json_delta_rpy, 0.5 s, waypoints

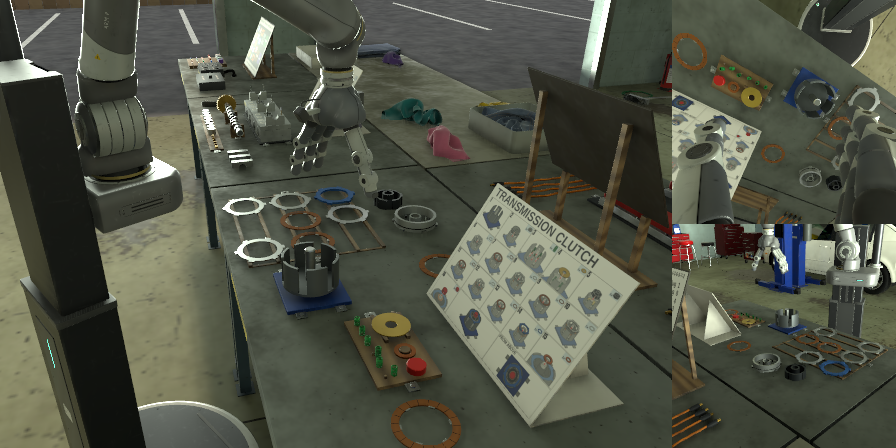R 333 -385 1181, 0 0 -100, 0 100 0, 152, tips 0 -92 176, 30 90 178, 0 90 178, -30 90 178. Base. Camera -385 -1151 1601, 61 65 -45, 73 -68 0

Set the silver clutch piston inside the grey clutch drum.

{"arm": {"position": {"x": -1.1, "y": 0.5, "z": 0.5}, "rotation": {"roll": -0.1, "pitch": -0.1, "yaw": 0.0}}, "base": {"forward": 79.7, "left": 5.1, "turn_left": 7.5}}
